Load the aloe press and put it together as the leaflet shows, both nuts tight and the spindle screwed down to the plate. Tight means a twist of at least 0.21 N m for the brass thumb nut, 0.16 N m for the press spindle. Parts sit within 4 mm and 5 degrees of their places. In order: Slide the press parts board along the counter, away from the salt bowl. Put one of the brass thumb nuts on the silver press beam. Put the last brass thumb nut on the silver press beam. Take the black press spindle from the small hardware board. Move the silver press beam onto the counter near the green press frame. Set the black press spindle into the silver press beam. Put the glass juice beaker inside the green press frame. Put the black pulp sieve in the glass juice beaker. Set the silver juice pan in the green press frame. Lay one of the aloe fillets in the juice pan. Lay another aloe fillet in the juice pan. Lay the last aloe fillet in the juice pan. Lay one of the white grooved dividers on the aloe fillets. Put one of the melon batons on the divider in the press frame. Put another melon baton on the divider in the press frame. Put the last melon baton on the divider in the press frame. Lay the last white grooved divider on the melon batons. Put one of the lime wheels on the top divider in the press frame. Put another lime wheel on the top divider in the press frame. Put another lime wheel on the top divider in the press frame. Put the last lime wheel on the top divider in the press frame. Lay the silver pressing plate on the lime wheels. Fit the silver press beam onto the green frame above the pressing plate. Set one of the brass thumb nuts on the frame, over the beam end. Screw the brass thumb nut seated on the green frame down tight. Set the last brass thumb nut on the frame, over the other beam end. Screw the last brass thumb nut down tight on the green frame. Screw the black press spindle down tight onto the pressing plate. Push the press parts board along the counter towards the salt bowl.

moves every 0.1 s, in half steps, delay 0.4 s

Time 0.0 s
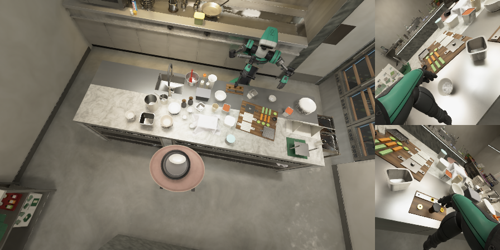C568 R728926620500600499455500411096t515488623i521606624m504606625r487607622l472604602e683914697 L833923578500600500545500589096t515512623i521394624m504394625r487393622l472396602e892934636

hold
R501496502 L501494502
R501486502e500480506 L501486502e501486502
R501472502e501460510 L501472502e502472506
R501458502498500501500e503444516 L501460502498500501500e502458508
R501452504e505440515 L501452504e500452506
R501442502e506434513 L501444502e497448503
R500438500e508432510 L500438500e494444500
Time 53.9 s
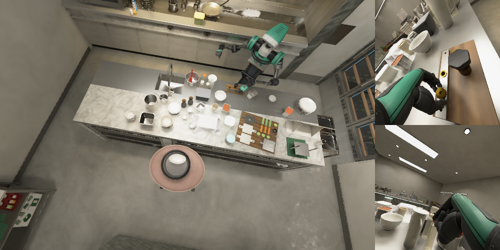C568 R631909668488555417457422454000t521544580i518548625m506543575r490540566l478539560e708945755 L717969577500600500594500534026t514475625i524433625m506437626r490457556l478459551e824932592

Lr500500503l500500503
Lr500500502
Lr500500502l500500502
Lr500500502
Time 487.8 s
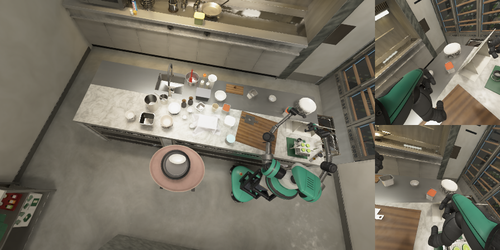C568 R831872403470593521558500581028t516517607i516576607m506543575r490540566l479539559e858867300 L789861433516598489441500419028t516483607i516423607m506456574r490460566l479461560e726871373

B497525525
B496535536
B494543544
B493547548
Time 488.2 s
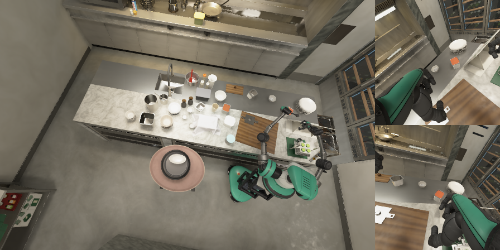C568 R818872407470593520555500584028t516517607i516576607m506543575r490540566l479539559e850867306 L775861435516598490445500416028t516483607i516423607m506456574r490460566l479461560e715871372

B493547548
B494543545
B495536538
B497526528
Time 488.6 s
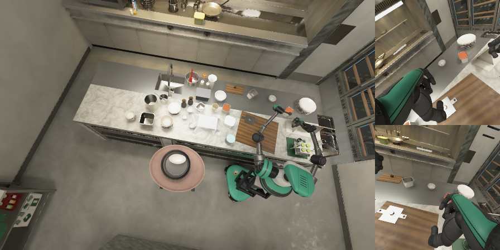C568 R796872416467593517546500589028t516517607i516576607m506543575r490540566l479539559e834868318 L750861440516598491453500412028t516483607i516423607m506456574r490460566l479461560e694871372

B499515515
hold
hold
hold
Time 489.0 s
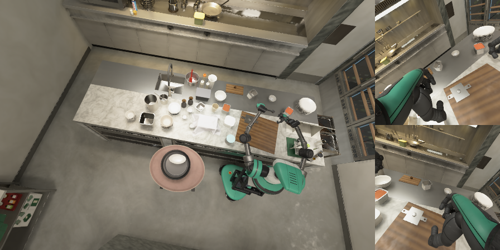C568 R759872425466593513535500594028t516517607i516576607m506543575r490540566l479539559e811867333 L710861443518598493465500407028t516483607i516423607m506456574r490460566l479461560e665871369

hold
hold
hold
hold
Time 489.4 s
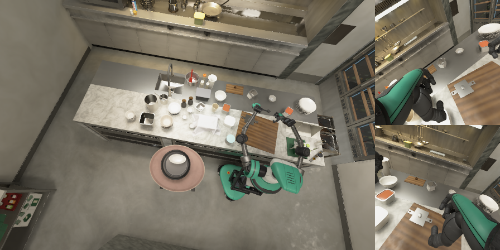C568 R752872427465593512533500595028t516517607i516576607m506543575r490540566l479539559e806867336 L702861443518598494467500406028t516483607i516423607m506456574r490460566l479461560e659871368

hold
hold
hold
R499500498
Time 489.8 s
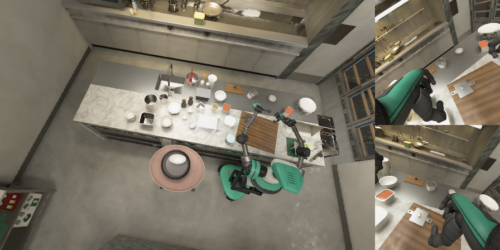C568 R752872427465593512533500595028t516517607i516576607m506543575r490540566l479539559e806868336 L703861443518598494467500406028t516483607i516423607m506456574r490460566l479461560e659871368

R498508501e497518505 L498508501e505512503
R498520501e493540511 L498520501e509528508
R499536503e492560515 L501536502e512548511
R501546502e495568516 L501544502e510556512
